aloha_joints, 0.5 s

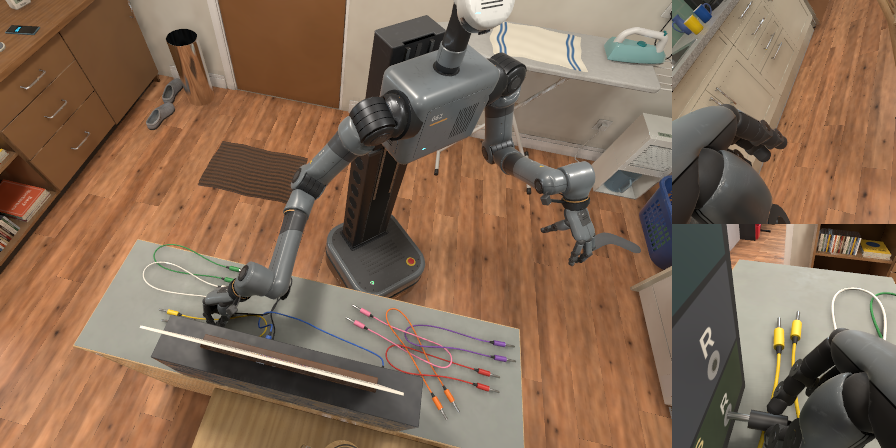R joints -19 28 38 87 -4 -75 121, 205 -781 41, 37 -34 -87, -81 -58 -12, 0, tips 16 34 123, 24 57 124, 6 45 63, -14 43 56. L joints 9 17 -17 125 4 -93 26, 523 188 165, 0 0 -100, -100 0 0, 96, tips 17 13 122, 29 -106 123, 6 -107 125, -18 -107 121. Torso joints 713. Base. Camera 609 -680 1076, -43 30 -85, 50 86 5
[0.153, 0.293, -0.304, 2.185, 0.076, -1.630, 0.450, 1.00, 0.017, 0.013, 0.122, 0.029, -0.106, 0.123, 0.006, -0.107, 0.125, -0.018, -0.107, 0.121, -0.336, 0.489, 0.671, 1.525, -0.075, -1.313, 2.103, 0.00, 0.016, 0.034, 0.123, 0.024, 0.057, 0.124, 0.006, 0.045, 0.063, -0.014, 0.043, 0.056, 0.713, 0.000, 0.000, 0.000]

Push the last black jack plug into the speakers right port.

[0.156, 0.292, -0.307, 2.182, 0.075, -1.631, 0.451, 1.00, 0.017, 0.013, 0.122, 0.029, -0.106, 0.123, 0.006, -0.107, 0.125, -0.018, -0.107, 0.121, -0.311, 0.510, 0.665, 1.489, -0.073, -1.306, 2.102, 0.00, 0.021, 0.052, 0.117, 0.022, 0.041, 0.117, 0.006, 0.045, 0.064, -0.013, 0.043, 0.057, 0.713, 0.000, 0.000, 0.000]
